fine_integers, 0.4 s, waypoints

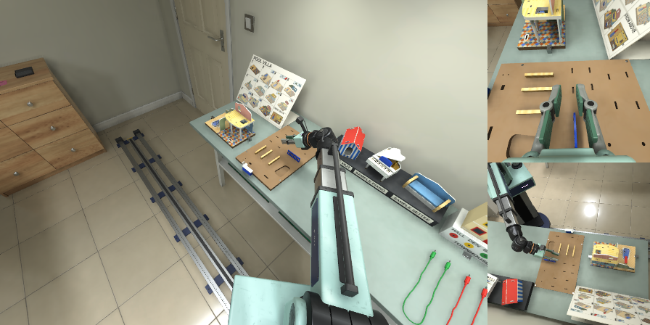R 784 61 95, 54 59 -60, 74 -67 0, 24. Base. Camera 31 180 789, 64 8 -77, 13 -99 0
78373,6106,9492,-23114,-10215,-11593,2400,0,0,0

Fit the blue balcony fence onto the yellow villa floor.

74143,13,5196,-23192,-10256,-11510,2400,21,13,-1
